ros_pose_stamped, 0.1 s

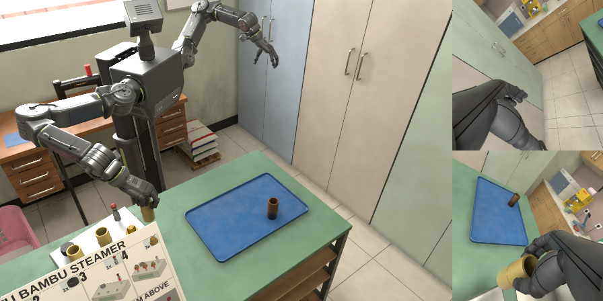R 381 -498 193, 1 0 -100, 94 35 1, 29, tips 13 19 104, 20 59 105, 4 60 105, -8 35 48, -18 35 43. L 413 389 295, 0 0 -100, -100 0 0, 81, tips 13 10 103, 18 -89 104, 3 -90 105, -11 -90 102, -24 -88 86. Base. Camera 915 -991 929, -36 70 -62, 89 45 -2
right_pose: {position: {x: 0.3805, y: -0.4978, z: 0.1933}, orientation: {x: 0.572, y: 0.820, z: 0.003, w: 0.001}}
right_gripper: {position: 0.0285}
right_thumb: {thumb_x: 0.0129, thumb_y: 0.0185, thumb_z: 0.1043}
right_index: {index_x: 0.0201, index_y: 0.0589, index_z: 0.1049}
right_middle: {middle_x: 0.0041, middle_y: 0.0604, middle_z: 0.1050}
right_ring: {ring_x: -0.0082, ring_y: 0.0346, ring_z: 0.0478}
right_little: {little_x: -0.0183, little_y: 0.0345, little_z: 0.0433}
left_pose: {position: {x: 0.4132, y: 0.3894, z: 0.2953}, orientation: {x: 0.707, y: -0.707, z: 0.000, w: 0.001}}
left_gripper: {position: 0.0806}
left_thumb: {thumb_x: 0.0126, thumb_y: 0.0104, thumb_z: 0.1033}
left_index: {index_x: 0.0177, index_y: -0.0891, index_z: 0.1042}
left_middle: {middle_x: 0.0033, middle_y: -0.0896, middle_z: 0.1052}
left_ring: {ring_x: -0.0106, ring_y: -0.0901, ring_z: 0.1021}
left_little: {little_x: -0.0236, little_y: -0.0879, little_z: 0.0857}
base: {forward: 0.0000, left: 0.0000, turn_left: 0.000}

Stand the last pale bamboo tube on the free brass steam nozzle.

right_pose: {position: {x: 0.3554, y: -0.5419, z: 0.2005}, orientation: {x: 0.572, y: 0.820, z: 0.002, w: 0.001}}
right_gripper: {position: 0.0139}
right_thumb: {thumb_x: 0.0158, thumb_y: 0.0489, thumb_z: 0.0929}
right_index: {index_x: 0.0181, index_y: 0.0430, index_z: 0.0999}
right_middle: {middle_x: 0.0043, middle_y: 0.0442, middle_z: 0.0989}
right_ring: {ring_x: -0.0082, ring_y: 0.0351, ring_z: 0.0472}
right_little: {little_x: -0.0180, little_y: 0.0346, little_z: 0.0433}
left_pose: {position: {x: 0.4132, y: 0.3896, z: 0.2954}, orientation: {x: 0.707, y: -0.707, z: -0.001, w: 0.001}}
base: {forward: -0.0001, left: 0.0000, turn_left: 0.000}
